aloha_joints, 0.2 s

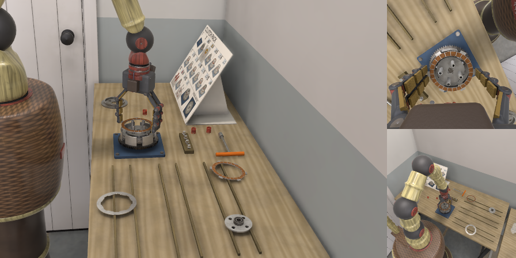R joints -9 5 43 110 1 22 122, 430 65 901, -2 0 -100, -91 41 2, 114. Torso joints 279. Base. Camera 469 -1273 1544, 10 89 -44, 100 -8 6
[-0.153, 0.094, 0.753, 1.921, 0.020, 0.388, 2.128, 0.86, 0.279, 0.000, 0.000, 0.000]

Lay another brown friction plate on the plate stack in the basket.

[-0.153, 0.106, 0.764, 1.917, 0.022, 0.364, 2.127, 0.84, 0.279, 0.000, 0.000, 0.000]
